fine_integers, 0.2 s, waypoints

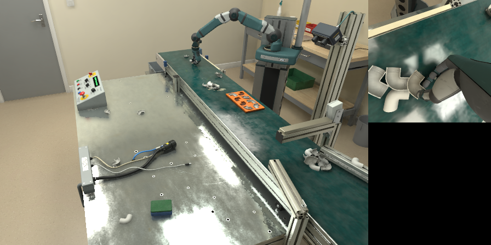R 185 -619 910, -22 -57 -79, 30 74 -61, 4, tips 19 23 125, 20 45 119, 5 40 64. Base. Camera 2286 436 1774, -74 -41 -53, -48 88 0
18544,-61900,91025,-5425,-28190,9550,434,1908,2332,12541,2028,4516,11938,535,4017,6406,0,0,0

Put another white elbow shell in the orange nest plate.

18451,-62092,90823,-5484,-28167,9536,451,1972,2277,12543,2028,4512,11987,537,4018,6396,0,-1,0
